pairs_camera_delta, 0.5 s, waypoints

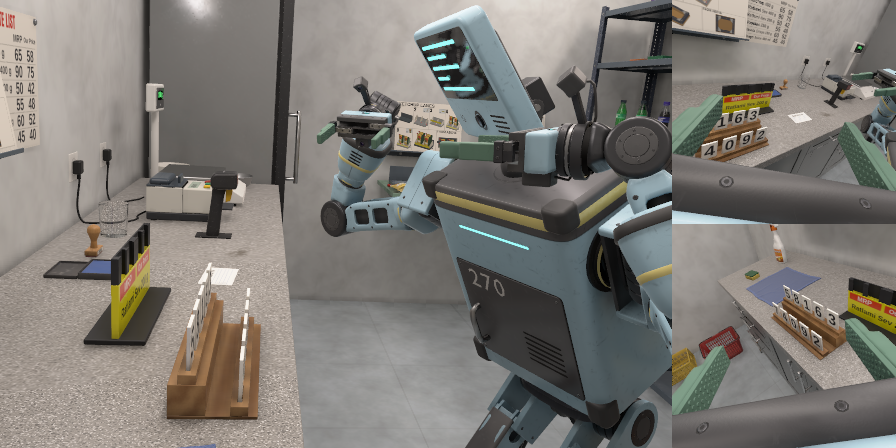R 25 -174 1256, -39 44 -80, -92 -13 37, 110. L 177 -103 807, -81 -11 58, 59 -18 79, 110. Base. Camera 439, 7 -97 -21

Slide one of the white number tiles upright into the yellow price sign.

R: position x=+0 y=+0 z=-1 | L: position x=+0 y=+0 z=-1 | base forward=-7 left=-51 turn_left=+3.9
